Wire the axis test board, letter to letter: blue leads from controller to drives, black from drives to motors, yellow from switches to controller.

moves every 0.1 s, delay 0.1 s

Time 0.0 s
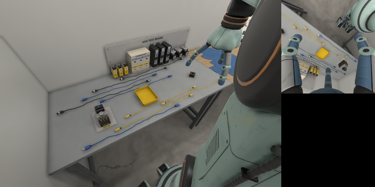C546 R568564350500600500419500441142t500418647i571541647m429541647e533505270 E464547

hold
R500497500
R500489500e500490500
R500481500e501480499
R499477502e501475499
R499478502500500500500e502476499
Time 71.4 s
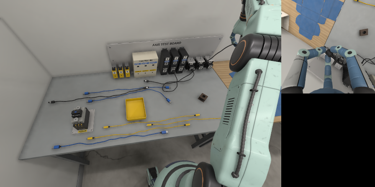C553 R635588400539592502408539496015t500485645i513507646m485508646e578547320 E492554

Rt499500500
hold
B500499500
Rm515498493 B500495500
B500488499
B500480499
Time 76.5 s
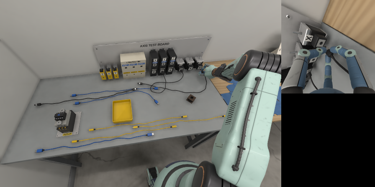C553 R623658425494564577504577436014t500486644i513507645m486508646e590560322 E492554

hold
Rm528493483
hold
hold
hold
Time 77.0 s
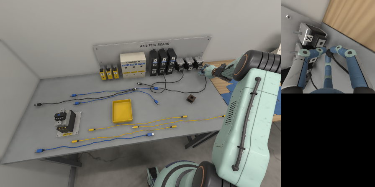C553 R623658425495564577504577436014t500486644i513507645m486508646e591560322 E492554

hold
hold
R500500503501500500500
R500500506502499500500
R500501507503498500500
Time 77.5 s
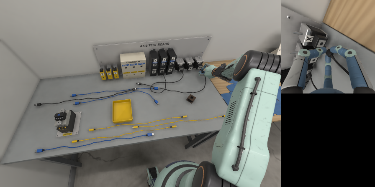C553 R623658426494563578505578438014t500486644i513507645m486508646e591561323 E492554

R500500507503499499500
R500500506
R499500505
R499500504
R500500504
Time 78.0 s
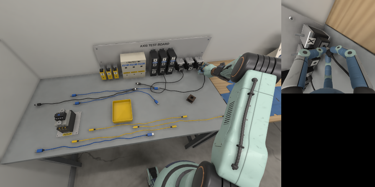C553 R623658429494561579506580440014t500486644i513507645m486508646e591564323 E492554

R500500505t499503499m528493482
R499500505t499503499
R499500504i474495485
R499500505t499502499
Rt499502499m527492483
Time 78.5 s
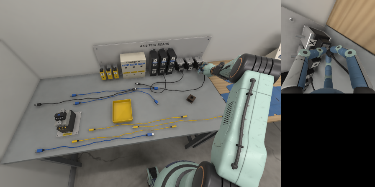C553 R623658431494561579506579440014t500487644i513507646m487509646e591565324 E492554

Rt499502499
hold
hold
R498500504502503501500t499505498i469492480m532488477
R497501504502505501500t499507497i467490477m534486474
